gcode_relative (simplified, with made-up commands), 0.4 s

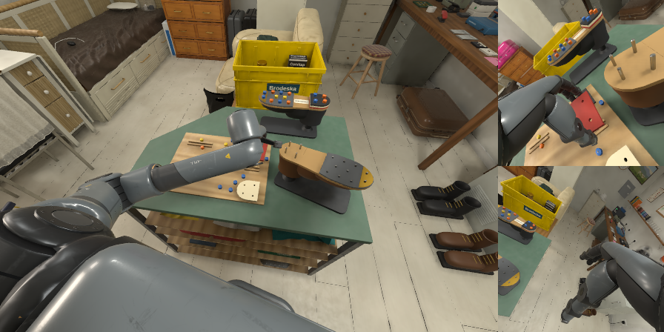R 505 -335 1282, 0 0 -100, 100 0 0, 96, tips 17 -13 122, 29 106 123, 6 107 125, -18 107 121. L 552 162 863, 1 0 -100, -99 -11 -1, 76, tips 17 -1 124, 28 -94 125, 6 -93 124, -13 -42 56. Base. Head 21 53. Camera 120 27 1364, 57 22 -79, 36 -93 0

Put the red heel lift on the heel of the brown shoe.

T2 G91 G1 X3.8 Y-43.8 Z73.8 A0.0 B-0.2 C-8.4 S61.5
